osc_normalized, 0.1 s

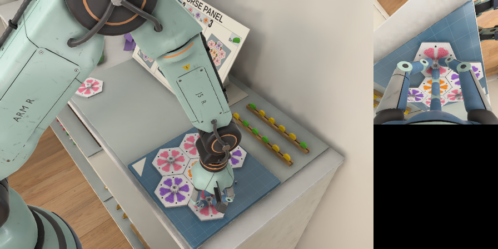R 380 -110 44, -2 1 -100, -51 86 2, 15, tips 0 -16 146, 13 8 147, -14 8 146. Base. Camera 74 -425 776, 41 54 -73, 79 -61 -1

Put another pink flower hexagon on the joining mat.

[0.000, 0.000, 0.000, 0.000, 0.000, 0.000, 0.71, 0.000, -0.018, 0.001, 0.015, 0.007, 0.001, -0.017, 0.008, 0.001, 0.000, 0.000, 0.000]
